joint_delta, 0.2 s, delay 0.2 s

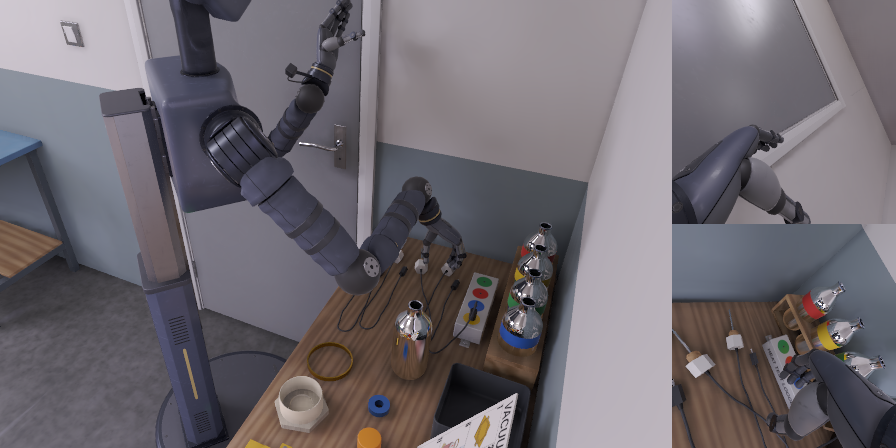R joints 33 27 -44 91 13 -89 53, 561 -218 136, -19 -9 -98, 93 -33 -15, 51, tips 15 14 124, 21 80 125, 4 80 125, -13 81 122, -28 83 109. L joints 30 12 -40 133 -86 -56 142, 450 108 694, 69 -35 64, -2 -88 -47, 96, tips 15 12 123, 21 -106 124, 4 -106 125, -13 -107 122, -28 -104 102. Torso joints 797. Base. Camera -112 -1081 987, 33 75 -57, 92 -40 0

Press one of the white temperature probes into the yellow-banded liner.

R471440560460547537575501t500500500i500500500m500500500r500500500l500500500 B500500500
